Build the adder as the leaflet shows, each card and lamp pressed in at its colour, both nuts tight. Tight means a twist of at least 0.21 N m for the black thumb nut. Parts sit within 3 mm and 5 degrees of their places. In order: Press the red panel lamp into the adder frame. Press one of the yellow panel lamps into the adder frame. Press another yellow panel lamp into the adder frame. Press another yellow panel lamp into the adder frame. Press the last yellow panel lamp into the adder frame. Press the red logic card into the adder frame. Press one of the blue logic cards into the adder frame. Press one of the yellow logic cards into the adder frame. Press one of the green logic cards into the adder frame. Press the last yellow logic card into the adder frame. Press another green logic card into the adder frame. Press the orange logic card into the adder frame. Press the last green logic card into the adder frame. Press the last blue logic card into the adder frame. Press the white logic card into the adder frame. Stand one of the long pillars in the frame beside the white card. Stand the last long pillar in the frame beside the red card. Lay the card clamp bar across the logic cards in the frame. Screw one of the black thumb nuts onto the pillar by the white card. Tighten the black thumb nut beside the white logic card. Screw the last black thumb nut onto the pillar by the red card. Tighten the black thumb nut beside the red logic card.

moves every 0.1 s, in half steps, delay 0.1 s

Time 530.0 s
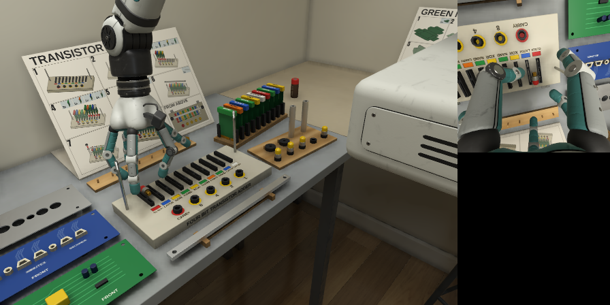C531 R452593391501598479405507530096t500462647i568478652m523531647r447573643l380462622e513456374

Ri493502501r496506497
Ri501500499r499502500
Ri493502501r496506497
Ri493502501r496505497
Ri493502501r496505496
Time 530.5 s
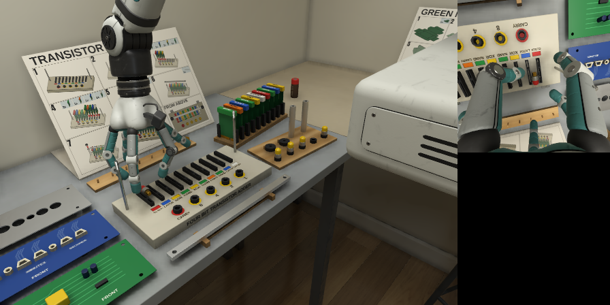C531 R452593391501598479405507530102t500462647i560480653m523531647r441581639l380462622e513456374

Ri493503500r496505496
Ri493503500r496505496
Ri493503500
Ri493502500r498503498
Ri493502500r499502499
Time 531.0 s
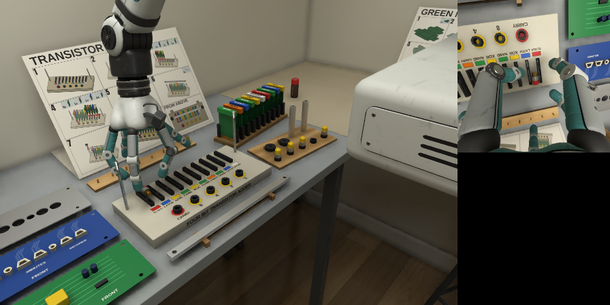C531 R452593391501598479405507530107t500462647i550484654m523531647r437587635l380462622e513456374

Ri493502500r499502499
Rt500502499i493502499r499502499
Ri493502499r499502499
Ri493502499r499502499
Rt500504501i493502499m498498501r499502499
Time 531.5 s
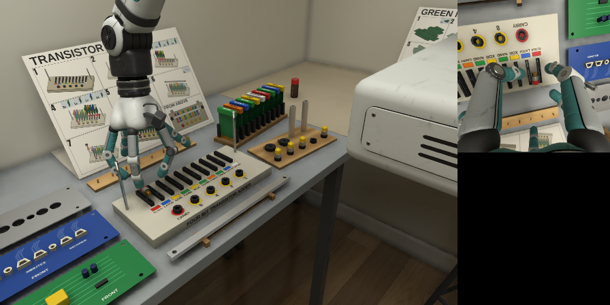C531 R452593391501598479405507530108t500463646i541487653m523531647r435590633l380462622e513456374

Rr499502499
Rt500504502i493502499r498502499
Rt500505501i493502498m498498501r498502499
Rt500506500i493502498m498498501r498502498
Rt500507499i493502498m498498501r498502498
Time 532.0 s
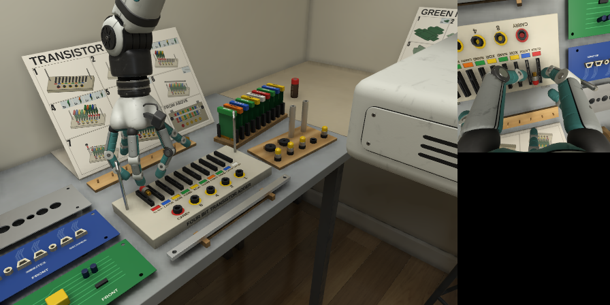C531 R452593391501598479405507530105t500470647i531490651m521529648r432593631l380462622e513456374

Rt500506499i493502498m498497500
Ri493502498m498496499
Ri494502498m497496499
Ri494502497m497496499
Ri494502497m497496499
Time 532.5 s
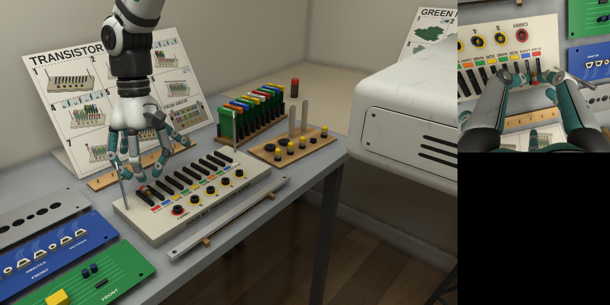C531 R452593391501598479405507530098t500476647i522492648m517524648r431595629l380462622e513456374

Ri494502497m498496499
Ri494502497m498496499
R513504497i494502497
R529512493i494502497
R540518489i494502497
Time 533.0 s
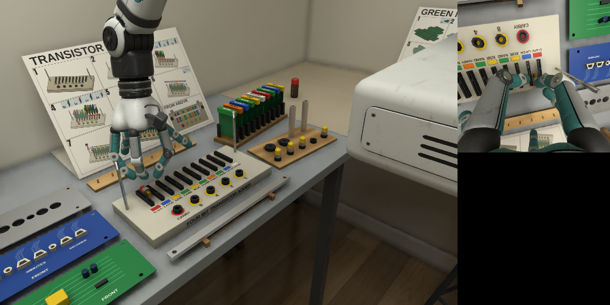C531 R454594391501598479405507530095t500476647i515495644m515520647r431595629l380462622e513456374

R540520489i494502497
R532514492i494502496
R518506497i494502496
Ri494502496
Ri495502496
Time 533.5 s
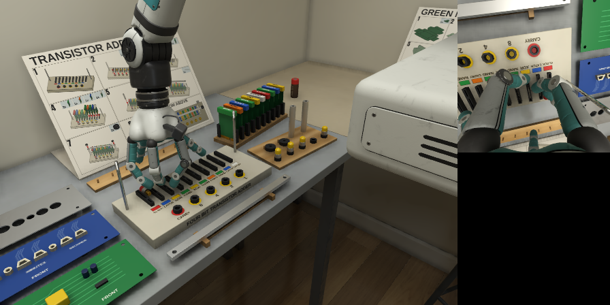C531 R461598389500598479405507530095t500476647i505498638m515520646r431595629l380462622e514454374

Ri495502496
Ri495502496
Ri495502496
Ri495502496
R500500500i495502495
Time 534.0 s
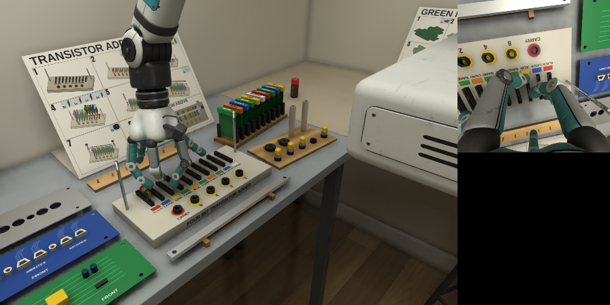C531 R461598389501598479405507530095t500476647i498501633m515520646r431595629l380462622e514454374

R498504499i495501495
R498508499i495501495
R498508499i495501495
R497506500i496502495
R496504502i496502495
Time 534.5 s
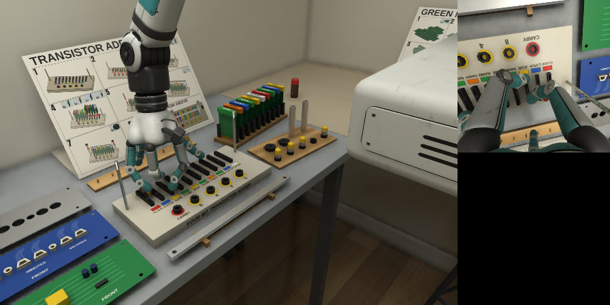C531 R459600389501598479405507530095t500476647i491503626m515520646r431595629l380462622e513456375

R495500506i496502495
R494498508i496501495m499502501
R494500508i496501495m499503501
R495500509i496501495m499503501
R495498509i496501495m499505502
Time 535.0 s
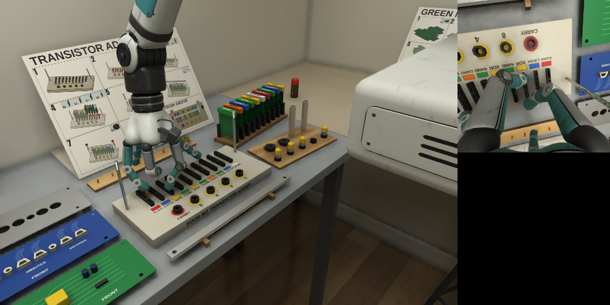C531 R457600391501598479405507530094t500476647i486505619m514518646r431595629l380462622e512458375

R495498509i496501495m499506502
R496498505i497501494
R497500503i497501494m501505501
Ri497501494m502504501
Ri497501494m504504502
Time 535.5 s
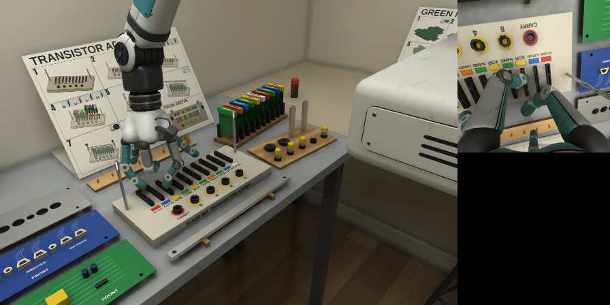C531 R456600392501598479405507529094t500476647i481506611m513520646r431595629l380462622e512459376

Ri498501495m504504502
Ri499501496m505504502
Ri499500497m504504502
Ri499500497
Rm503504502
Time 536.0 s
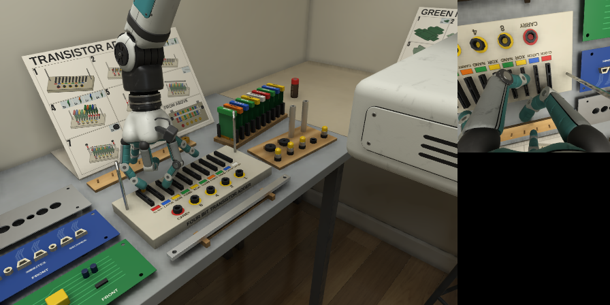C531 R456600392501598479405507530095t500476647i479507605m515519646r431595629l380462622e512459376

Ri500500498m502504502
R503498500i501500493m501504502l504501504
R503484500i501500493m500505502
R504468498i501500493m499505502l504501504
R504460498i501500494m498501500l505501504
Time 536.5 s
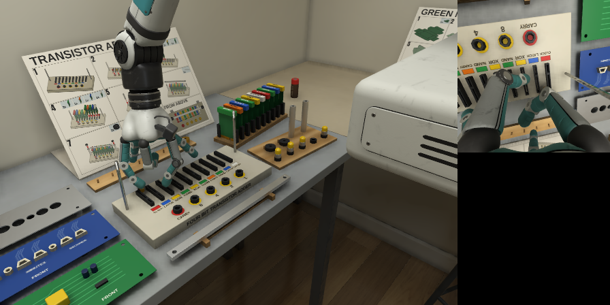C531 R456597392500598479405507530097t500476647i480507597m515523648r431595629l384463626e513457375

R507464498m499497499
R504476498
R503490500m500497499
hold
hold
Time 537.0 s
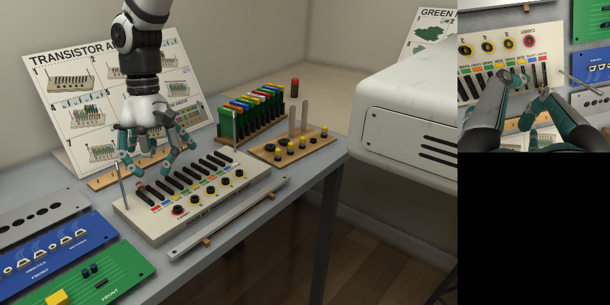C531 R456593392501598479405507530095t500476647i480507593m514520647r431595629l388464629e515453374

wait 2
Rr505493506l508503507
Rr512484513l517506513
Rr513483513l520507514
Rr513482512l521507512
Rr514481509l522507510
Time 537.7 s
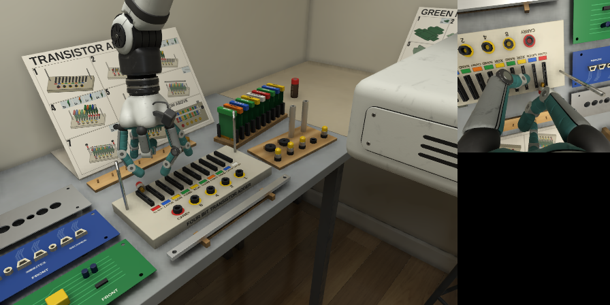C531 R456593392501598479405507530081t500476647i480507593m514520647r443578642l407470643e515453374

Rr514481508l523507508
Rr514481506l523507506
Rr514480504l523507504
Rr514480502l523508502
Rr514480500l523508500
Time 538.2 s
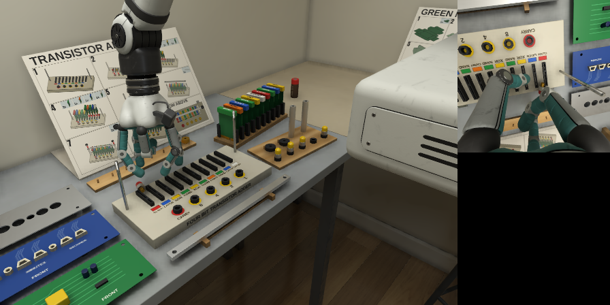C531 R456593392501598479405507530058t500476647i480507593m514520647r464550651l440480652e515453374

Rr513483498l520507499
R502496501499498502500r510487497l516505497
R499498502497492500500r507490496l512504497
R495500503494484501500r505493497l508503496
R489502504492476501500l506502497
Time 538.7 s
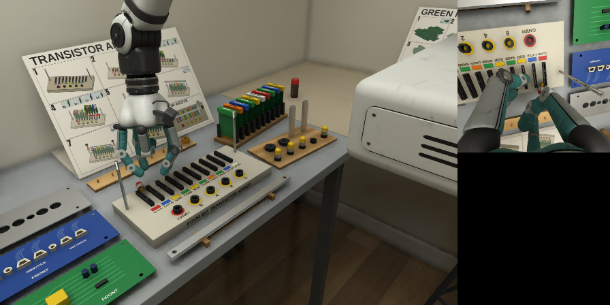C531 R456593392501598478404507526042t500476646i480507593m514520647r477531648l463488649e515454375

R486502504490472500500l503501498
R486502504490470497500
R486502504490468497500
R485502506490468497500
R485502506490470497500
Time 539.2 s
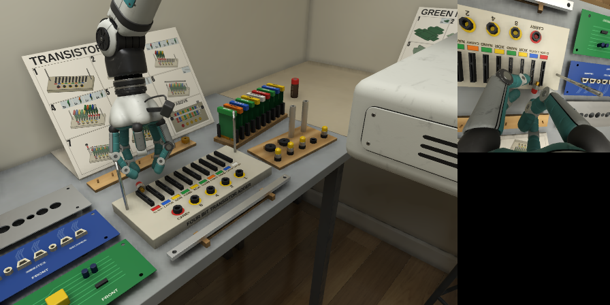C531 R452594393510595470401510498040t500476646i480507593m514520647r479528647l467490647e511462377

R486502504490470497500
R486502504490468497500
R486502504491468495500
R486502504492470494500
R489502501494478495500
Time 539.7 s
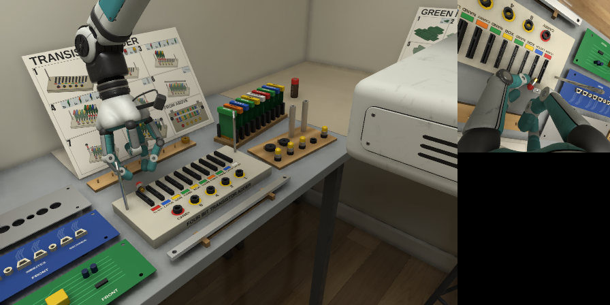C531 R447595394525591467407513466040t500476646i480507593m514520647r479528647l467490647e505476378

R493500502495484496500
hold
hold
hold
hold
hold
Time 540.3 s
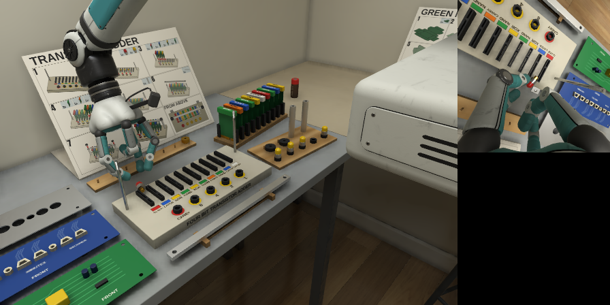C531 R446595395529590467410514460040t500476646i480507593m514520647r479528647l467490647e504481378

R503518500
R503534500499502502500
R503540500
R502532501502502501500
R503518500
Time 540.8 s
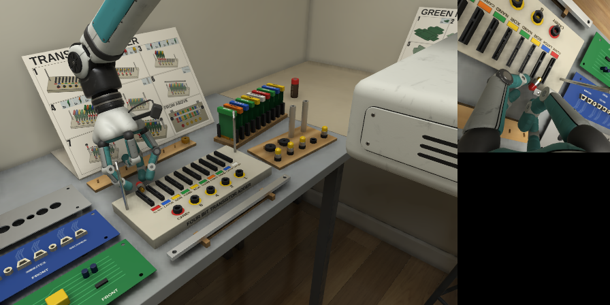C531 R446602395528590466409513460040t500476646i480507593m514520647r479528647l467490647e504485379

hold
R503498500
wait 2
Rt500505500m498497500
hold
Rt500505500
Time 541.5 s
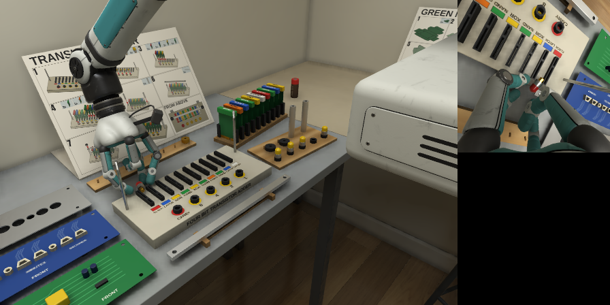C531 R446603395528590466409513461038t500478647i480507593m514519647r479528647l467490647e503487379

Rt500505499m498498500
Rt500505499m498498500
Rt500505499m498498500
Rt500505499m498498500
Rt500505499m497498500
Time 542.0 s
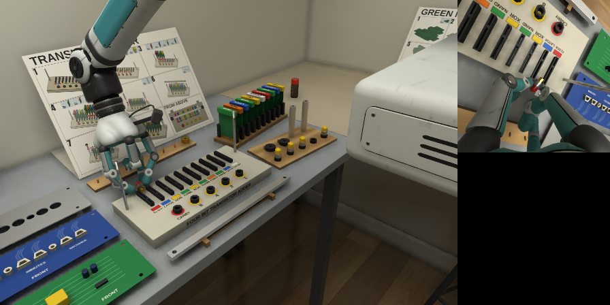C531 R446603395528590466409513461031t500486645i480507593m512517647r479528647l467490647e503487379

Rt500505499
Rt500505499m497498499
Rt500505499m497498499
Rt500505499
Rt500505499
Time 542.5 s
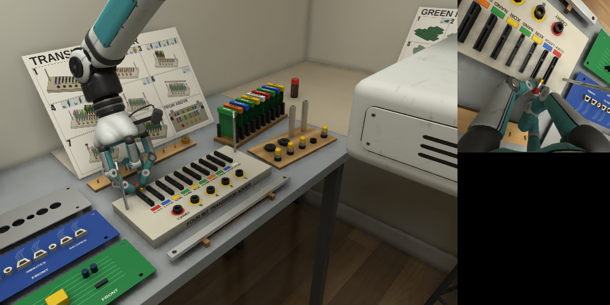C531 R446603395527590466409513461026t500491645i480507593m512516648r479528647l467490647e503487379

Rt500505499
Rt500506498m498498500
Rt500508496m496495497
hold
R503502497m495494496
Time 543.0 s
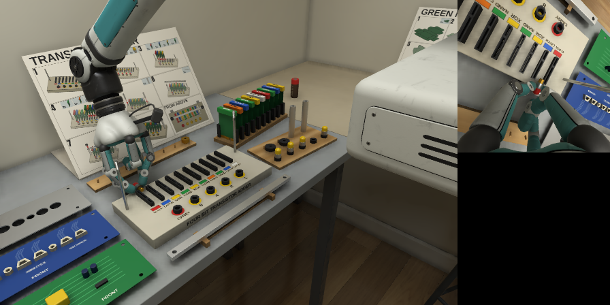C531 R446603395528590466409513461025t500494645i480507593m512517649r479528647l467490647e503487379

hold
Rt500505497
hold
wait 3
R501498498
R501492498
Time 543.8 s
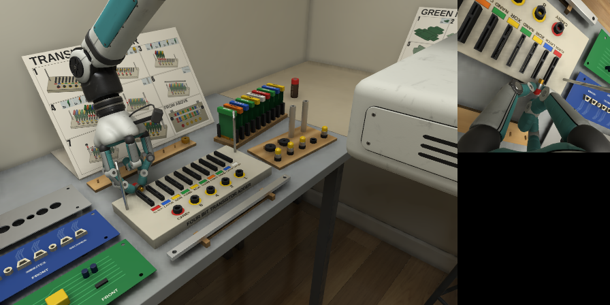C531 R446603395528590466409513461025t500495645i480507593m512517648r479528647l467490647e503487379

R503480500
R503468500
R502464501m496494497
R502470501
R504482501
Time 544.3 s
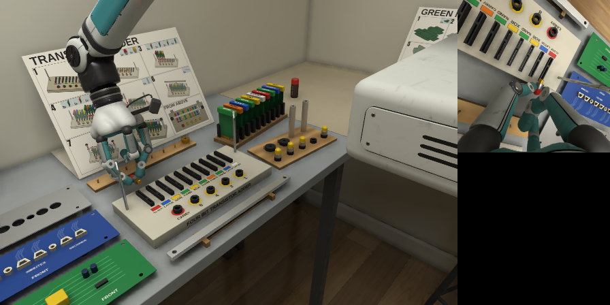C531 R446597395527590467409513461025t500495645i480507593m512518649r479528647l467490647e504482378

hold
Rm496493497
hold
hold
R508496499502502501500
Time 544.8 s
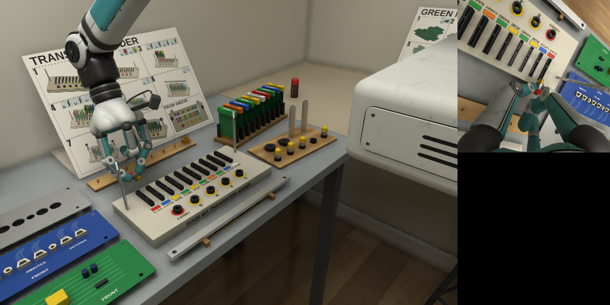C531 R446596395528590467409513461025t500496644i480507593m512518649r479528647l467490647e504481378

R514494499506504502500
R525492497511506506500
R532490495517508508500
R539488496521510509500
R543486494522510510500
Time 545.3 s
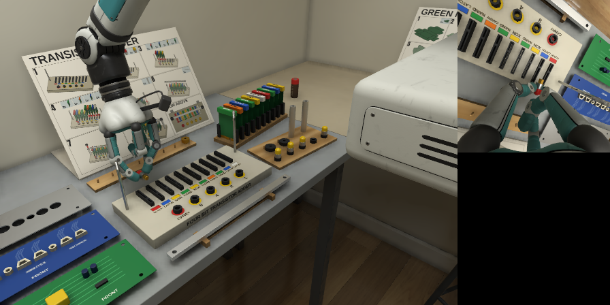C531 R452595395521595476406513468025t500496644i480507593m512518649r479528647l467490647e508467376

R545486492524512512500
R542488490524512512500
R537488486525512510500
R534490484527512511500
R529490483526512513500
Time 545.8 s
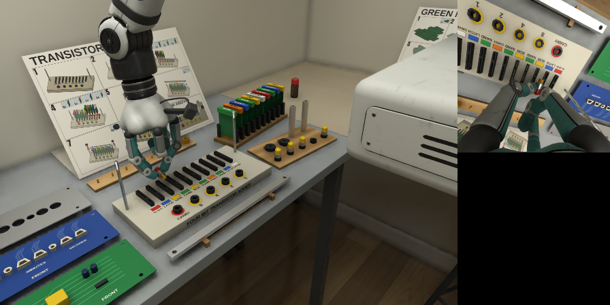C531 R462592392509600497402508481025t500496644i480507593m512518649r479528647l467490647e515450369

R528490481524512512500
R524492480525512510500
R522494479525512510500
R520494478524514512500
R518496478524514512500
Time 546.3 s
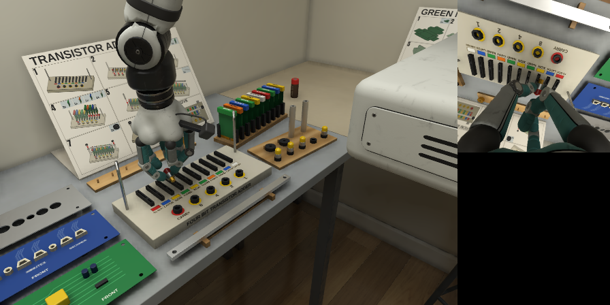C531 R467591387500598519400501494025t500496644i480507593m512518649r479528647l467490647e518442360

R513498477524512512500
R513498477524512512500
R512498479526512513500
R509500479526514513500
R509502479526514513500
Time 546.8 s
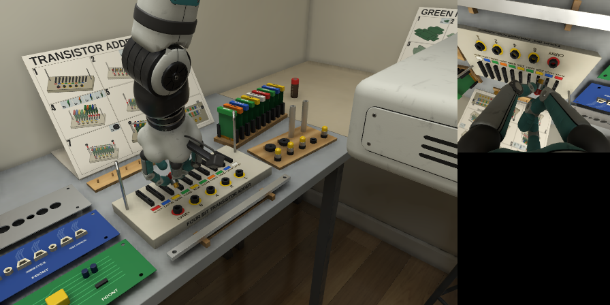C531 R470591382493591540401491504025t500496644i480507593m512518649r479528647l467490647e516441350

R509502479526514513500
R508504481524512512500
R507506482524512512500
R507506482526514513500
R505506484526514513500
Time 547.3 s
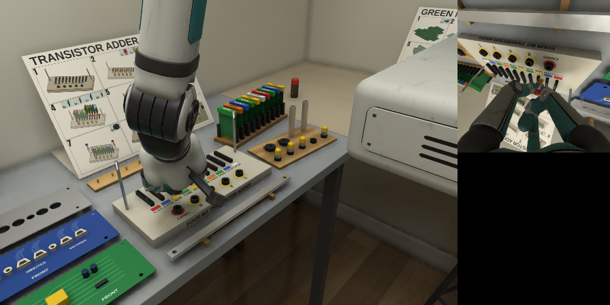C531 R471592377490579561403478512025t500496644i480507593m512518649r479528647l467490647e511446339

R505508484526512513500
R506508487526512513500
R506510487525512510500
R504510488525512510500
R505512491524512512500
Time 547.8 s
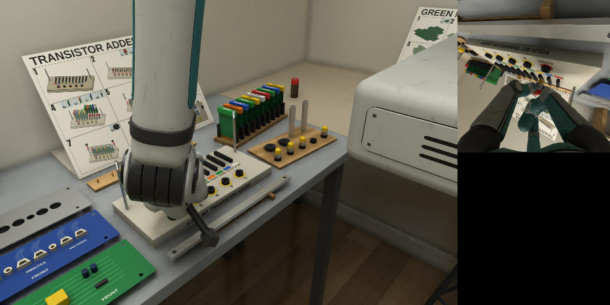C531 R472594374491561579408465516025t500496644i480507593m512518649r479528647l467490647e505458329

R503512493524512512500
R502510494522512510500
R501508496518508509500
R504504498511506506500
R503502500507504503500
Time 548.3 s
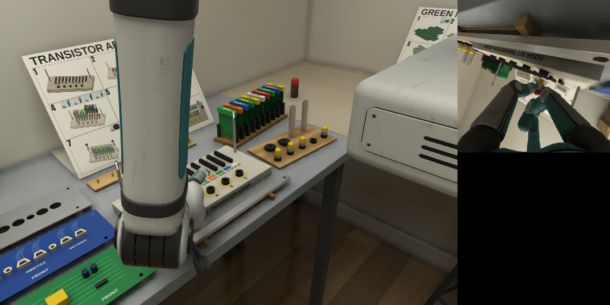C531 R472597373494546589412455517025t500496644i480507593m512518649r480528647l467490647e500469322

hold
hold
R503498500
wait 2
R503504500
R504508501
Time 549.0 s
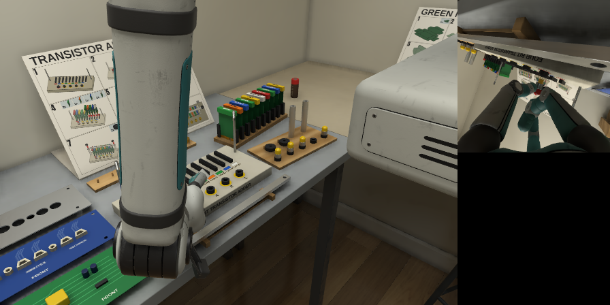C531 R472597373494544590413454517025t500496644i480507593m512518649r480528647l467490647e500471322

R504508501
R502504501
R502502501
hold
R503500500
